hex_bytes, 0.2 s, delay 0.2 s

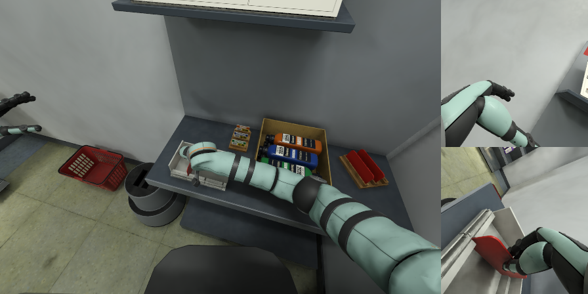R -106 545 374, 16 91 38, -86 -6 50, 0, tips 13 32 106, 22 42 105, 4 47 105. L -414 244 288, 81 2 58, 56 22 -80, 81, tips 13 10 103, 18 -89 104, 3 -89 105. Base. Head 1 48. Camera 1420, 0 79 62, 100 0 0

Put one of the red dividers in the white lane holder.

800800800800800800E438017B47FD80184F802800830800800800800800800800000800800800800800800800800800800800800800800
